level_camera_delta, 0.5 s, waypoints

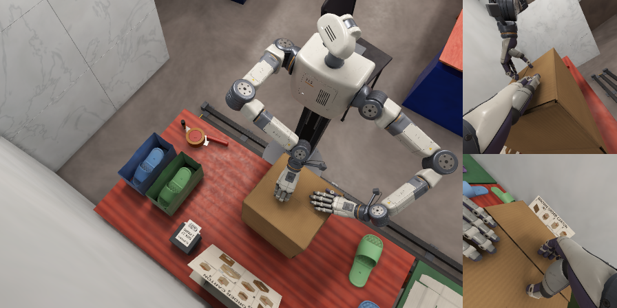R 236 1356 417, 0 100 0, -41 0 -91, 68, tips 15 4 125, 22 87 126, 4 89 125, -13 90 122, -28 92 108. L 426 1417 364, -31 94 13, 87 33 -37, 28, tips 55 -104 75, 26 -142 98, 4 -152 103, -19 -143 100, -40 -123 85. Base. Camera 1718, -1 92 40, 100 1 0

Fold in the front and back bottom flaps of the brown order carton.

R491412491500500500502t500499499i500503500m500499501r500500500l500500500 L510406491499500497499t500500500i500500499m500500500r501500498l500500500 B500500500
